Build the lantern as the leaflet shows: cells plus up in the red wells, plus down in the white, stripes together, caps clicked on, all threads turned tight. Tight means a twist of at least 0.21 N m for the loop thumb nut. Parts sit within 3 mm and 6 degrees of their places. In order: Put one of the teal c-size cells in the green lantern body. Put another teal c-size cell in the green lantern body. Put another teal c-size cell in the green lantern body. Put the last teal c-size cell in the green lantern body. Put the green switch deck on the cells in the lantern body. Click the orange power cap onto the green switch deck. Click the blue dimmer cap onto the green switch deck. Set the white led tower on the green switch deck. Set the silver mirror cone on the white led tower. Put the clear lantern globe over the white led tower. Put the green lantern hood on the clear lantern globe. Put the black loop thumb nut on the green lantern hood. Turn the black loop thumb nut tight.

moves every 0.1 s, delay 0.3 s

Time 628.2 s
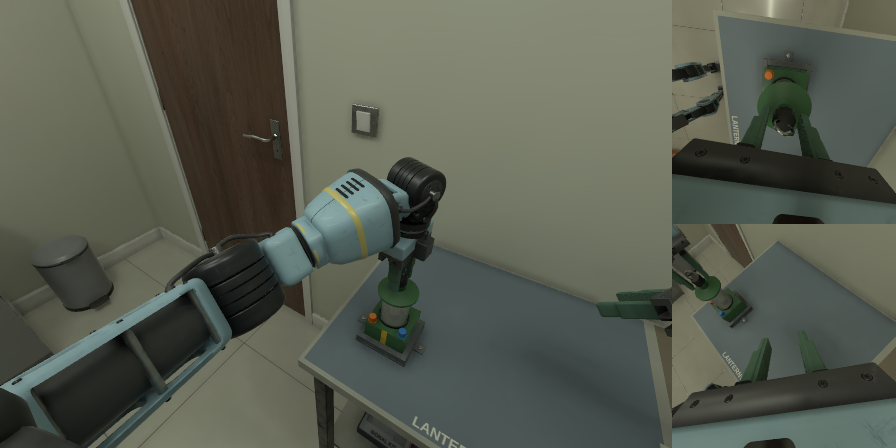C535 R603592328473575561591500541038e638565222 L532613360500600500556500583040e470570316

L500501500500470500500
hold
L500500500500499500500
L500499500500500500494
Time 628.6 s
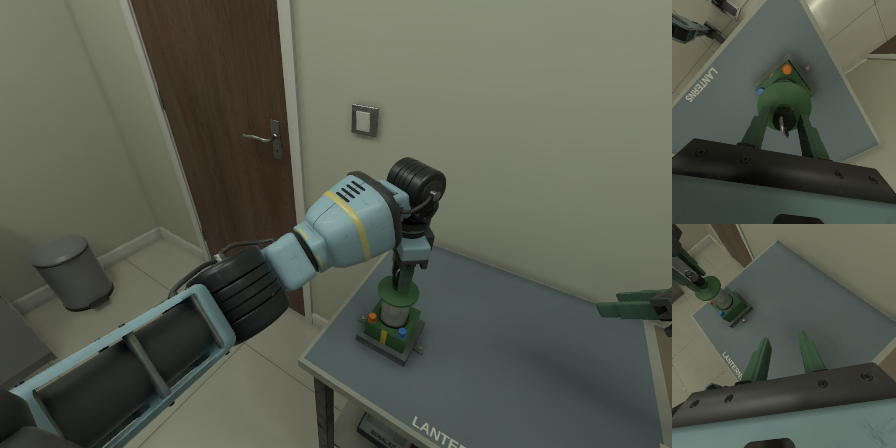C535 R603592328473575560591500541038e638565222 L531613360500600500486500599040e471572315

hold
hold
L500500500500500500494
hold
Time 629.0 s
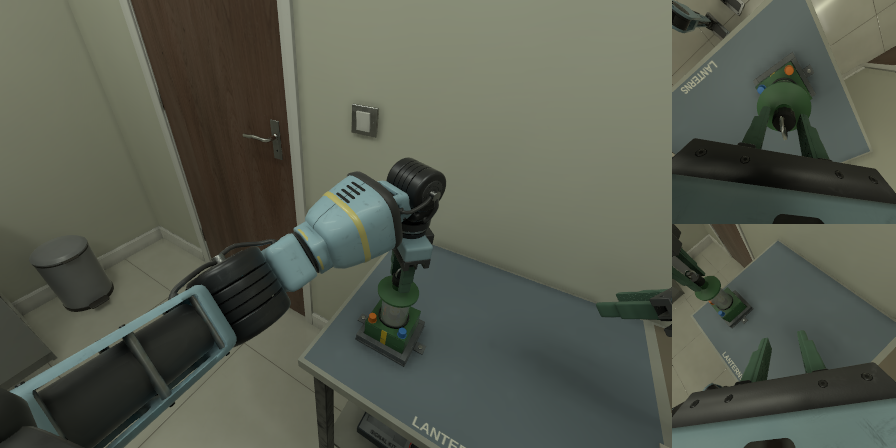C535 R603592328473575560591500541038e638565222 L531613360500600500482500598034e471573315

L500500500500500500494
hold
L500500500500500500494
L500500500500504500500
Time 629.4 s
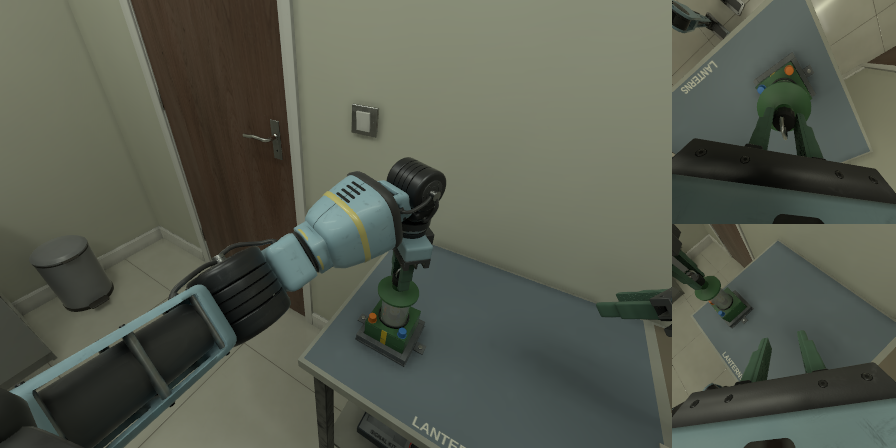C535 R603592328473575560591500541038e638565222 L531613360500600500482500598029e471572315

L500500500500523500500
L500500500500543500500
L500500500500552499500
L500500500500554499500
L500500500500554499500e498498502
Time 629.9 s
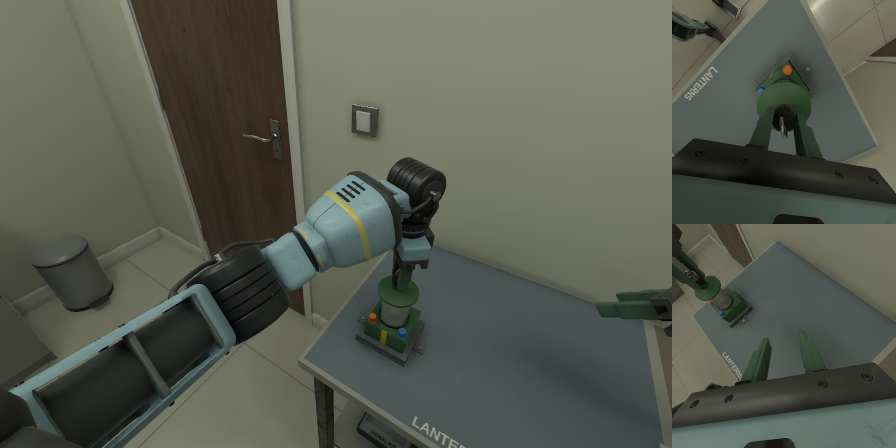C535 R603592328473575560591500541038e638565222 L531613360499600500497500600028e471572316

L500500500500554499500
L500500499500554499500
L500500500500554499500
L501500500500554499500
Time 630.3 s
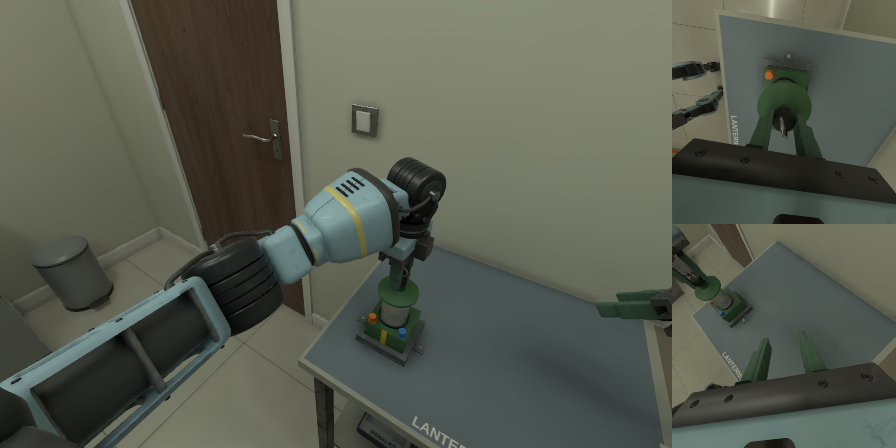C535 R603592328473575560591500541038e638565222 L531613360499600500570501572028e469570317

L501500500500555499500
L500500500500555499500
L500500500500554498500
L500500499500554498500
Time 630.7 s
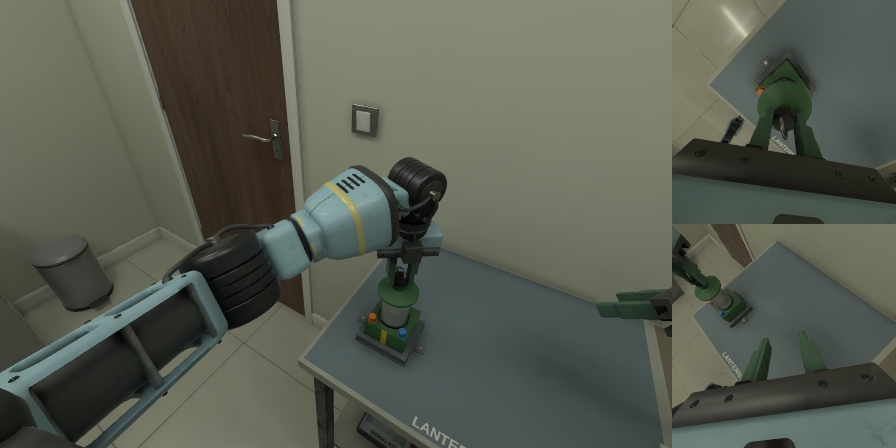C535 R603592328473575560591500541038e638565222 L531613360499600499600501498028e469567318

L501500499500554499500
L501500500499554499500
L500500499499554499500e500499500
L500500499499554499500
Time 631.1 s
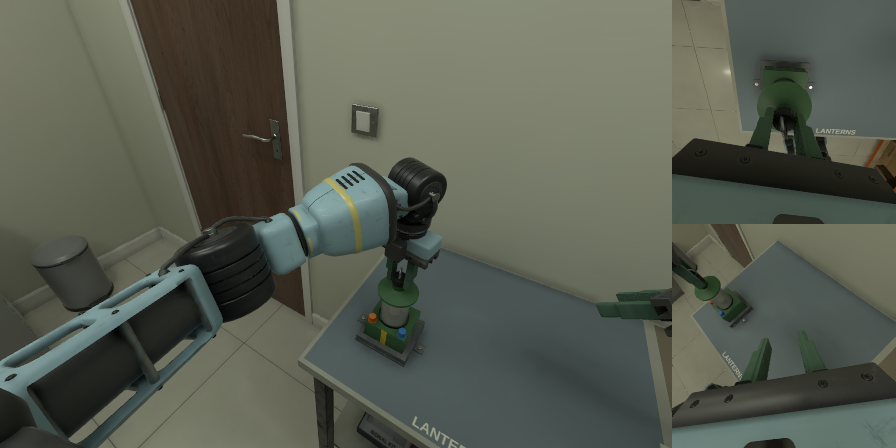C535 R603592328473575560591500541038e638565221 L531613360499600500566501425028e467565319

L500500499499554499500
L500500499499554500500
L500500499499553500500
L500500499499546500500
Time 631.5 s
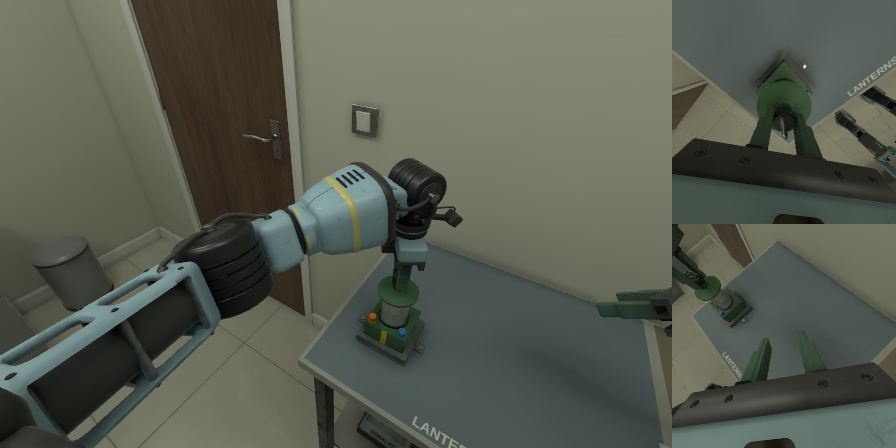C535 R603592328473575561591500541038e638565222 L531614360499600501490500401028e467564319

L501500499500538500500
L501500499500535500500
L500500499499534500500
L500500500500534500504
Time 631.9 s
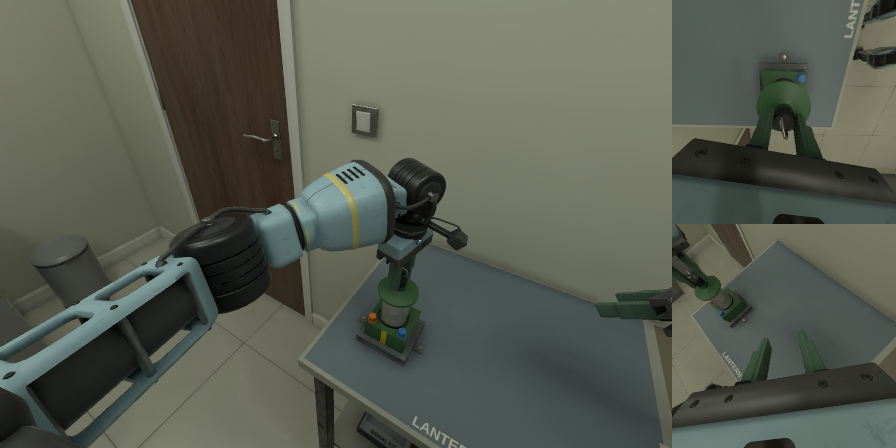C535 R603592328473575560591500541038e638565222 L531614361500600500425500434028e467562320

L500500500500534500500
L500500500500533500500
L500500500500530500500
L501500500500520500500
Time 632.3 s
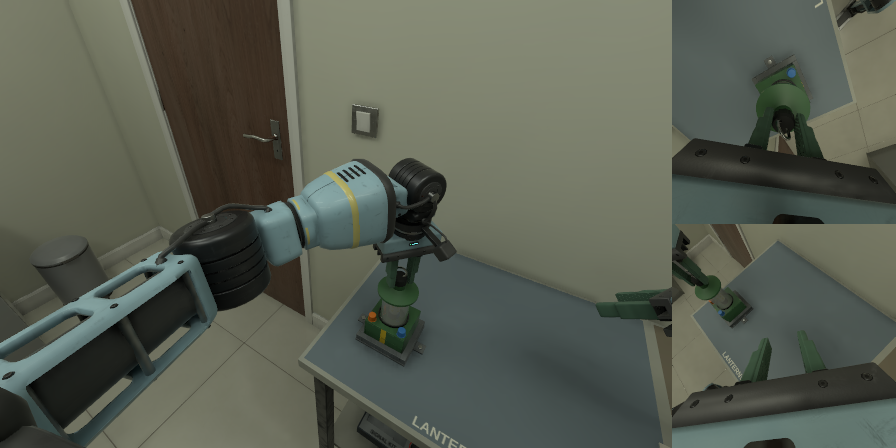C535 R603592328473575560591500541038e638565222 L531614361499600500402499479030e467561320

L501500500
hold
hold
L501500500500513499504
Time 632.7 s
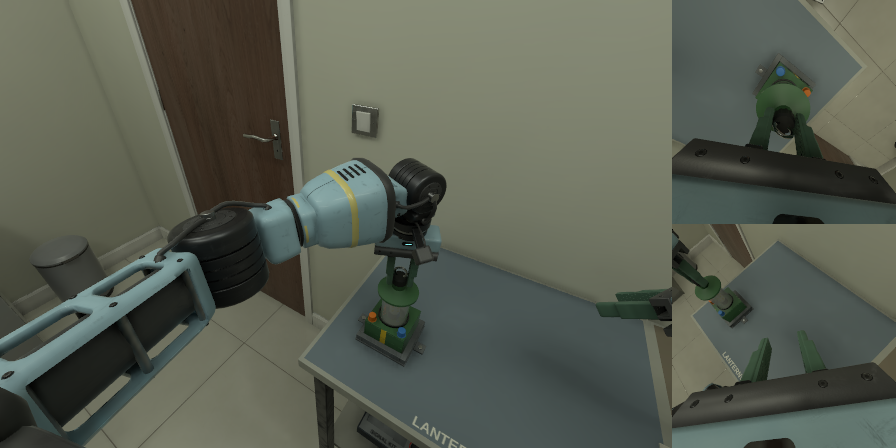C535 R603592328473575561591500541038e639565222 L531614360499600500402499518029e466561320

L501500500500524499500
L501500500500528500500
L501500500500527500500
L502500500500517500504
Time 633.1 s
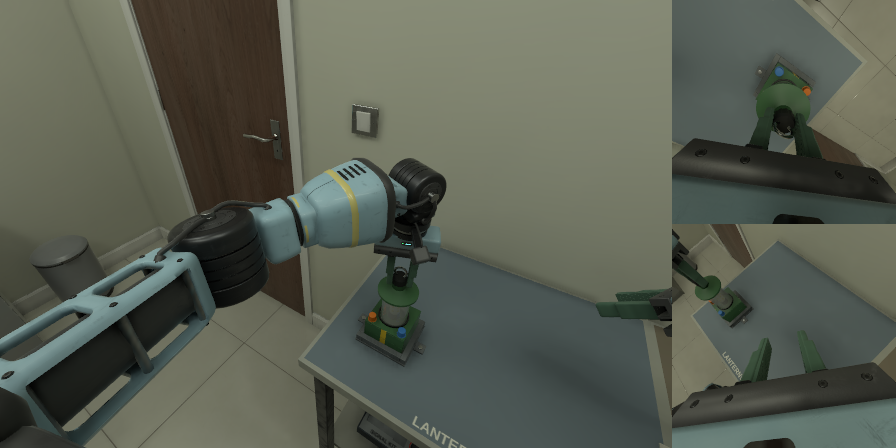C535 R603592328473575561591500541038e639565222 L531614360499600500404499527029e466561320

hold
hold
hold
hold
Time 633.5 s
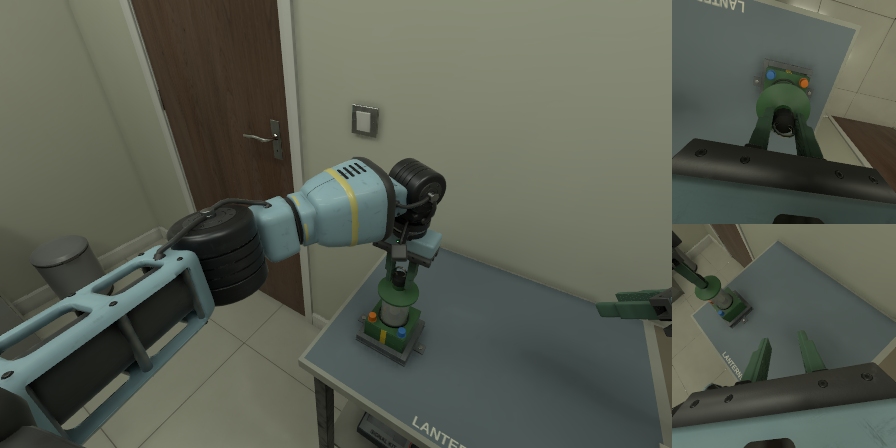C535 R603592328473575560591500541038e639565222 L531614361499600500418499557029e466560320

hold
L501500499500501499523
hold
hold
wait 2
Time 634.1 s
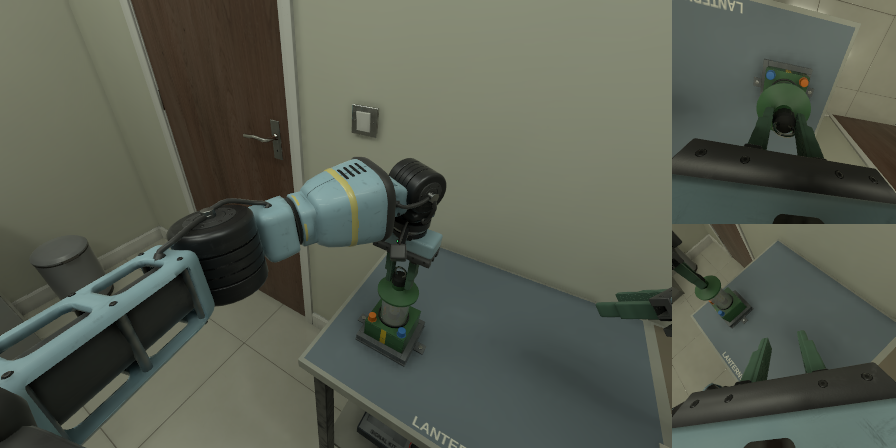C535 R603592328473575560591500541038e638565222 L531614360499600500418500558038e466560320

hold
L500493500
L500481500e501494501
L497469497e496490504
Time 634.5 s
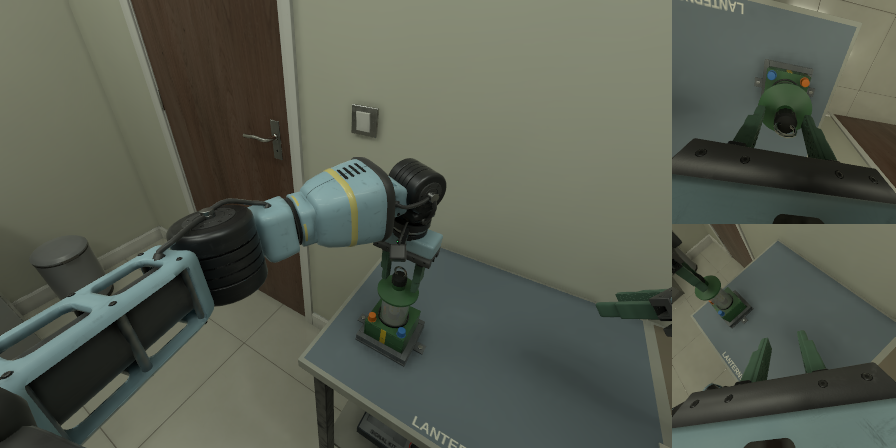C535 R603592328473575560591500541038e638565222 L531614360500600500419500558052e466560320

L493463491
L485467482
L477478472
L472488465e458495509
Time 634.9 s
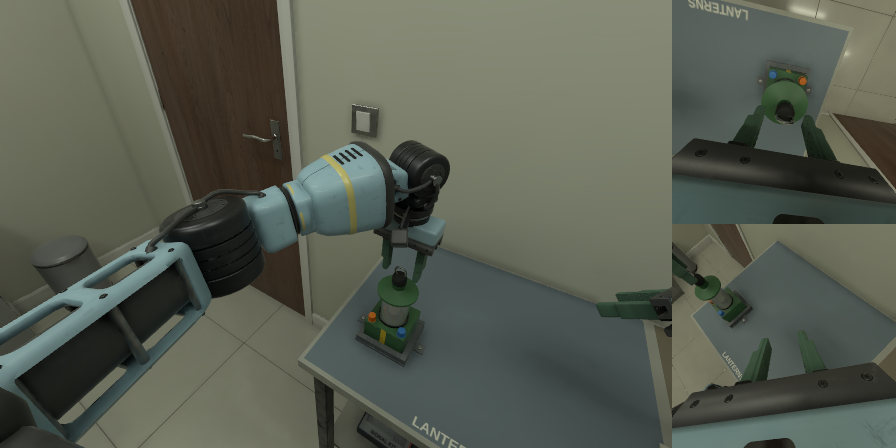C535 R603592328473575560591500541038e638565222 L531604359500600500419500558052e465557321

L469491461e457491507
L469492462e460487504
L476494470e471490501
L485496480
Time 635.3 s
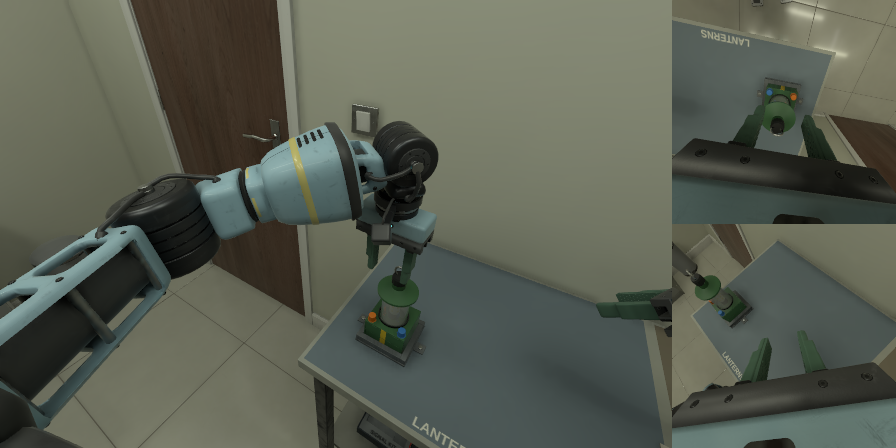C535 R603592328473575560591500541038e638565221 L521595346500600501419500558052e450554324

L493499490
L498501497
hold
hold
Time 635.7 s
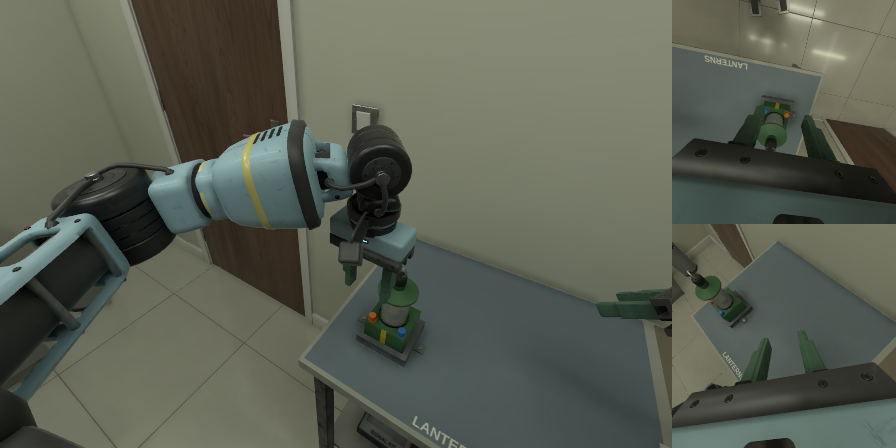C535 R603592328473575561591500541038e639565222 L512592335500600500419500558052e437550326

hold
hold
hold
hold
